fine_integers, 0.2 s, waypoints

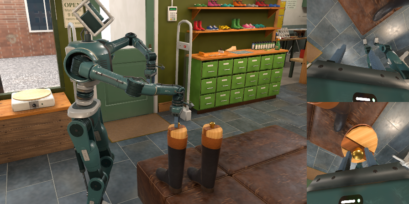R 563 -120 910, 0 1 -100, -25 -97 -1, 40. L 384 251 1039, -1 0 -100, -34 -94 0, 70. Base. Camera 494 -1537 1557, -5 94 -34, 100 5 0
56313,-12000,91045,-31119,3892,5,3994,38405,25141,103917,30935,-5431,-115,6957,0,0,0

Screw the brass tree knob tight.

56308,-12094,91063,-31213,-3072,24,2594,38357,25143,103897,30936,-5433,-112,6957,12,5,7
